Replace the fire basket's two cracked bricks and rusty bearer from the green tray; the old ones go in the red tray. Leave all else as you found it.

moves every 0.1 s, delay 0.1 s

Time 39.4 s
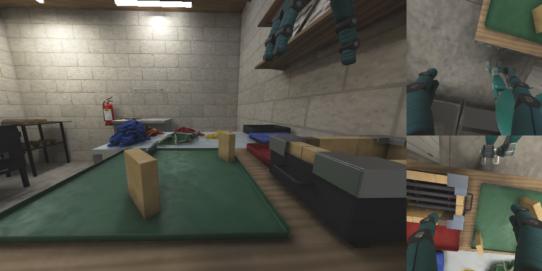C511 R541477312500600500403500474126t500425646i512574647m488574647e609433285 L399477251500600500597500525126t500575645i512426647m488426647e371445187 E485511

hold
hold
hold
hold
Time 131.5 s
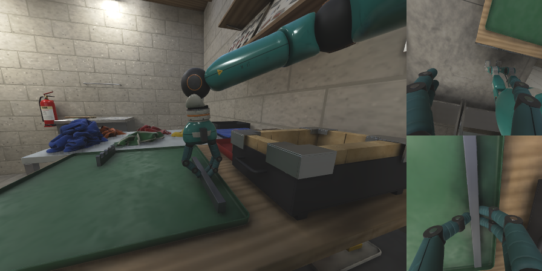C512 R499544339507600505596492528010t500487643i512514646m488514646e564461324 L396476232500600500590500543126t500575645i512426647m488426647e380444164 E474512

R501502500t500499500i500501500m500501500
Rt500498500i500503500m500503500
R501501499t500498500
R501498499i500502500m500502500
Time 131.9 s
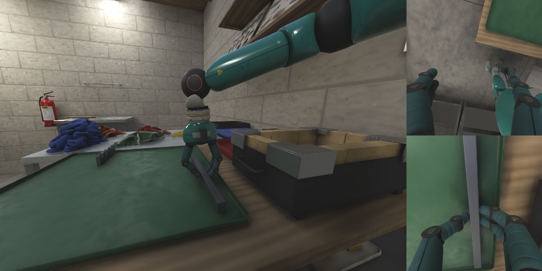C512 R499545339507600504596492528016t500484644i512517646m488517646e564461324 L396476232500600500590500543126t500575645i512426647m488426647e380444163 E474512

R500488500
R500477500500501500500
R502464500500505501500i500502500m500502500
R505454500499509501500t500499501e510475494
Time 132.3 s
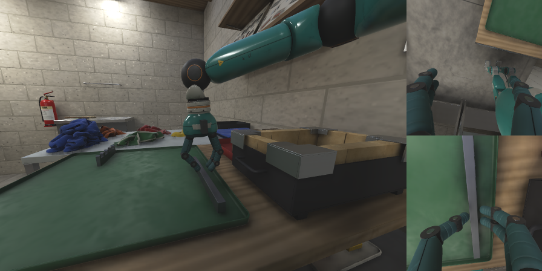C512 R499538339507600504596493526018t500483644i512518646m488518646e565459324 L396476232500600500590500543126t500575645i512426647m488426647e380444163 E474512

R513448502499516501500t500497501
R523449503499521502500t500497501
R536456503499525503500
R546464505500528503500t500498501
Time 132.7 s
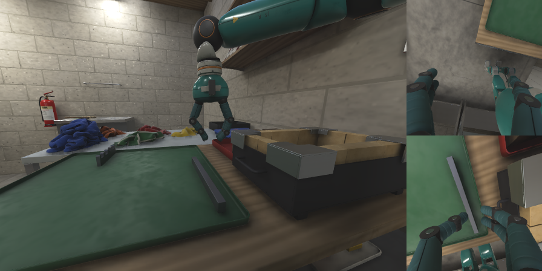C512 R507515340504600502600496500022t500480645i512520646m488520646e574448320 L396476232500600500590500543126t500575645i512426647m488426647e381444163 E474512

R552474506500529503500t500499501
R556483506500530503500
R559489506501531502500e546496471
R559495506501531502500
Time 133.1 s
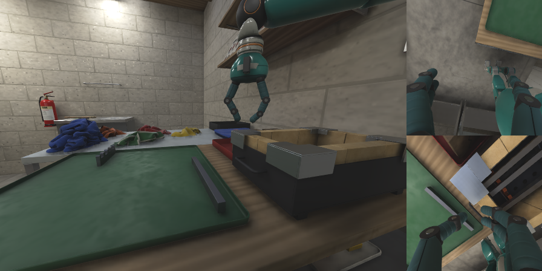C512 R531505342499600502590501455024t500479646i512520646m488520646e596445310 L396476232500600500590500543126t500575645i512426647m488426647e380445163 E474512

R558500506501530503500
R559505506502530502500
R557513506502529501500
R552522505502527501500
